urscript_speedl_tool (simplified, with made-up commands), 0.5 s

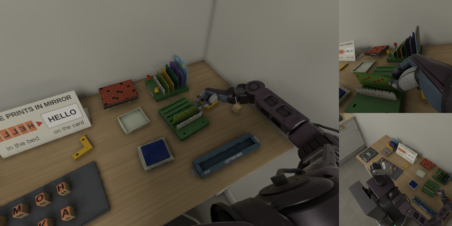R 110 490 410, -73 55 -40, -49 -2 87, 0, tips 13 33 104, 20 43 106, 6 44 105, -9 36 47, -18 35 43. Base. Camera 551, 0 79 61, 100 0 0

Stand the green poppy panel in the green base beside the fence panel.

speedl(in_tool([-0.010, 0.001, 0.005, 0.00, -0.21, -0.01]), a=5)
rq_move(255)
set_thumb([0.000, 0.000, 0.000])
set_index([0.000, 0.000, 0.000])
set_middle([0.000, 0.000, 0.000])
set_ring([0.000, 0.000, 0.000])
set_little([0.000, 0.000, 0.000])
set_base([0.000, 0.000, 0.000])
